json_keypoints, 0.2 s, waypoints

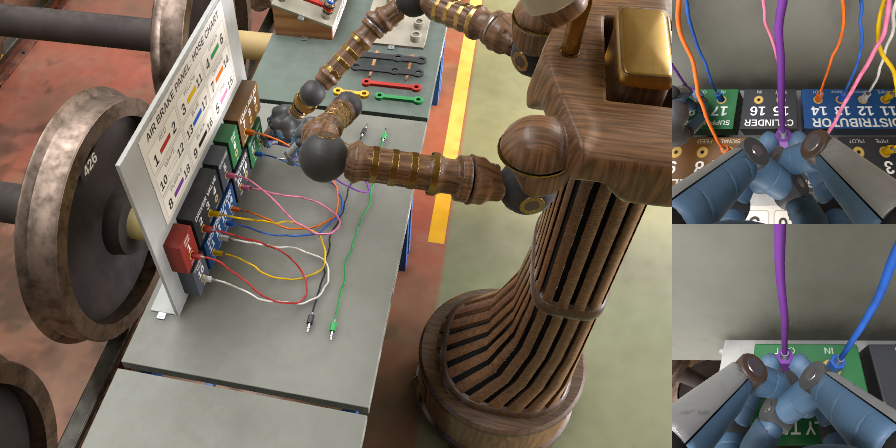R 880 -291 68, 57 1 -82, 57 72 40, 0, tips 0 28 134, -29 2 100, 7 14 173, -12 -6 173. L 720 -70 230, 57 0 -82, -58 71 -41, 0, tips 0 -28 134, -30 -2 101, 4 -16 175, -15 4 174. Base. Camera 221 1337 1705, 17 -62 -77, -98 -22 -4
{"right": {"points": [811.9, -292.8, 167.0, 874.3, -298.2, 64.1, 885.6, -283.9, 72.2], "thumb": [0.0, 28.3, 134.1], "index": [-29.4, 2.0, 100.4], "middle": [6.9, 14.0, 172.9], "ring": [-12.3, -6.0, 172.6]}, "left": {"points": [651.1, -70.2, 328.5, 714.2, -62.9, 226.2, 725.8, -77.0, 234.3], "thumb": [0.0, -28.3, 134.3], "index": [-29.5, -1.9, 100.6], "middle": [4.0, -16.4, 174.8], "ring": [-15.1, 4.3, 173.7]}, "base": [0.0, 0.0, 0.000]}

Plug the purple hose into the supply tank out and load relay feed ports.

{"right": {"points": [817.2, -293.6, 167.5, 879.7, -299.2, 64.7, 891.1, -284.9, 72.8], "thumb": [0.0, 34.7, 121.7], "index": [-25.4, 0.0, 113.9], "middle": [-3.2, 3.9, 167.0], "ring": [-3.2, 4.8, 166.4]}, "left": {"points": [652.0, -70.1, 328.0, 715.0, -62.9, 225.6, 726.6, -77.0, 233.7], "thumb": [0.0, -34.5, 121.1], "index": [-25.5, 0.0, 113.0], "middle": [-3.7, -4.4, 167.4], "ring": [-3.4, -3.0, 166.3]}, "base": [0.1, 0.0, 0.000]}
